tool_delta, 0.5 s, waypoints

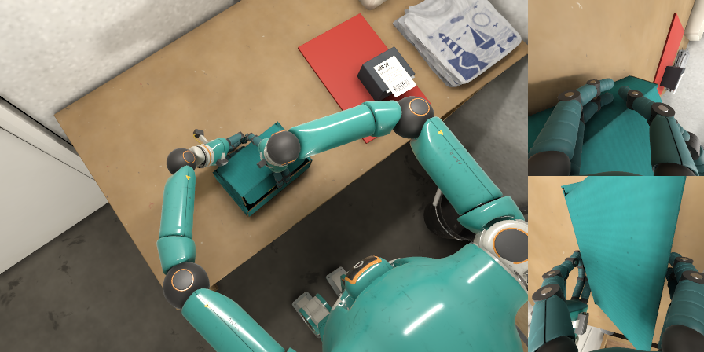R 8 997 303, -15 97 18, 60 23 -77, 126, tips 0 -80 143, 12 77 144, -12 78 145. L -64 1052 369, 58 68 45, 54 -73 42, 6, tips 0 12 146, 12 -11 147, -12 -11 147. Base. Camera 1112, 0 97 25, 100 0 0

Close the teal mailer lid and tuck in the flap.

R500543468493499500500t500500500i500501500m500498500 L499501501500500500499t500500500i500500500m500501500 B500500500
